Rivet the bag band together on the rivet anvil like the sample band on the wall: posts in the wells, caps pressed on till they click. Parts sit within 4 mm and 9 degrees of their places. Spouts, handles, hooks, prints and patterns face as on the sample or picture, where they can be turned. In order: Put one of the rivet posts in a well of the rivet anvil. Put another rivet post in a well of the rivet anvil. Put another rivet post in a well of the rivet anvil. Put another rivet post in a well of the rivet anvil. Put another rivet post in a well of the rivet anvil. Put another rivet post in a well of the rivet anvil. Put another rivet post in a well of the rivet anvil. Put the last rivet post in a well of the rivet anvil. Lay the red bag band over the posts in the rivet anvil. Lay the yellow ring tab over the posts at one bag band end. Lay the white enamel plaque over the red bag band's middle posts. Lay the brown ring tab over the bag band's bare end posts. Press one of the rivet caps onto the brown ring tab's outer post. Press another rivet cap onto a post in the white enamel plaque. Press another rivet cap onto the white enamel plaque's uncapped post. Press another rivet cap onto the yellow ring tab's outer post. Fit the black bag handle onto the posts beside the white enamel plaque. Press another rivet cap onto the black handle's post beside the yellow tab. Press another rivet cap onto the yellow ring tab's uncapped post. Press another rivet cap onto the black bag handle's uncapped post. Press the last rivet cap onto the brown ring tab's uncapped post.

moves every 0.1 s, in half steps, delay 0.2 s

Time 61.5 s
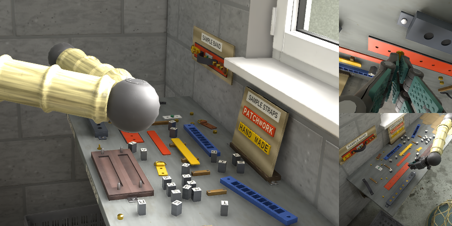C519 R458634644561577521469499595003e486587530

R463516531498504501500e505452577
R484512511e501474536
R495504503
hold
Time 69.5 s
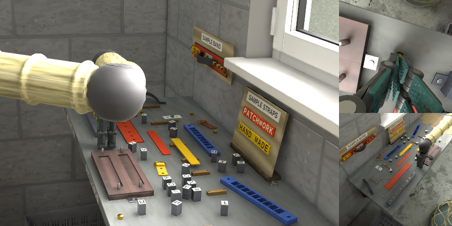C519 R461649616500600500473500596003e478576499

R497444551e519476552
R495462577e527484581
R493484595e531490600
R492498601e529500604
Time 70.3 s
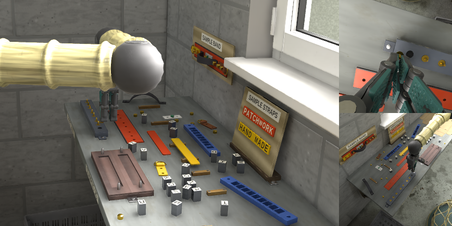C519 R459638644500600500473500596003e486570526

hold
R500498500
hold
hold
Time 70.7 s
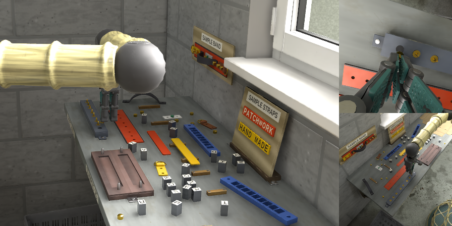C519 R459640648500600501473500596003e487571532

hold
hold
R500500500
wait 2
R496504498
R493508497
R492510499
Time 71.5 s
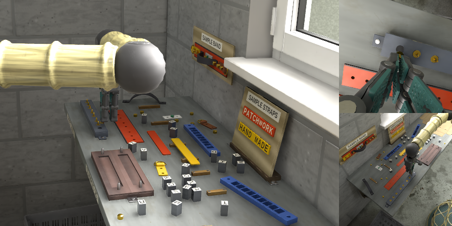C519 R459640648500600501473499596003e487571532

R493510497
R496510498
R497512500
R498514501
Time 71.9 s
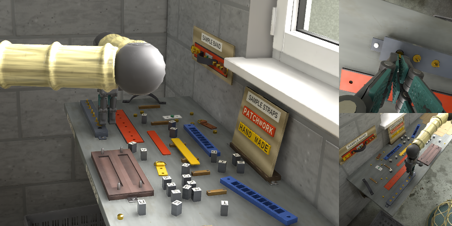C519 R458642647500600501473499596003e487572532

R500512500
R500508500
hold
hold
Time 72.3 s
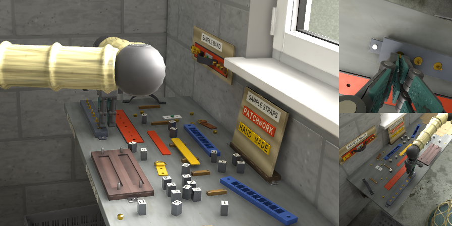C519 R457644647500600501473499596003e487573532

hold
R500500500500500500510
R500500500500500500507
hold
hold
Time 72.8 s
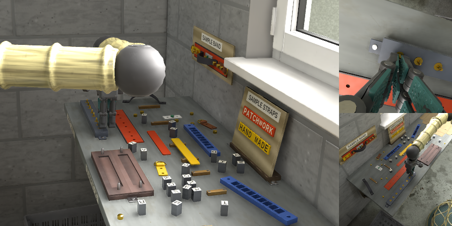C519 R457645647500600501473499596011e487573532

R500490500e503502500
R500474500e499490498
R502468503500492500500e499484506
R503472508500478500500e500488507
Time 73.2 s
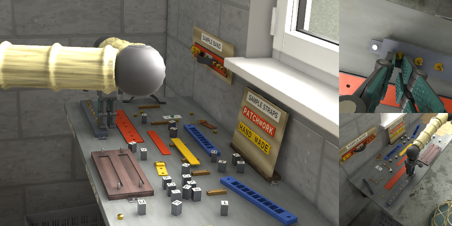C519 R457644647500600501473499596013e487573532

R505482511500468500500e501492509
R508494514500464500500e501496512
R511496516500462500500e501498516
R510498518500462500500e502500513
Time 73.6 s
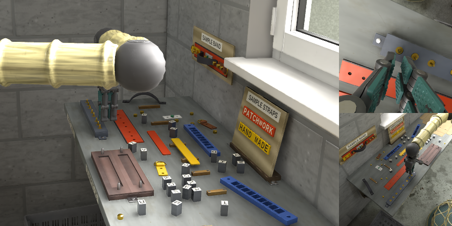C519 R458639648500600500460500592013e487571532

R510498518500464500540e502498513
R510502515500464500540e501502512
R511498516502464499540e501500509
R509498516500462500530e502502513
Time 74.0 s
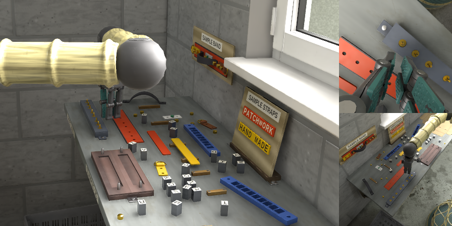C519 R460638652500600500436500577017e487570536

R510498518500462500500e502500510
R510502518500464500500e501502516
R510502515500464500500e501502512
R510500515500464500500e501502509
